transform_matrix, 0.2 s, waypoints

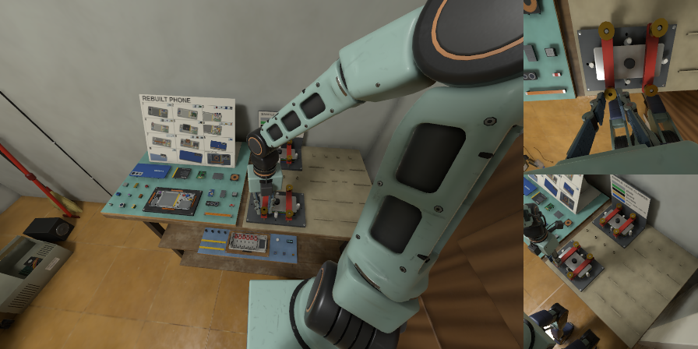R 330 126 81, -7 0 -100, 11 -99 0, 26. Base. Head 0 49. Camera -2 135 638, 66 0 -75, 0 -100 0
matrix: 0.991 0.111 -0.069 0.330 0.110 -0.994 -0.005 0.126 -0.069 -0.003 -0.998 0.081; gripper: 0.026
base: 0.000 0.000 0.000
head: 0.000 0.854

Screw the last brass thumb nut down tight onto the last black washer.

matrix: 0.992 0.110 -0.068 0.330 0.110 -0.994 -0.005 0.126 -0.068 -0.002 -0.998 0.080; gripper: 0.000
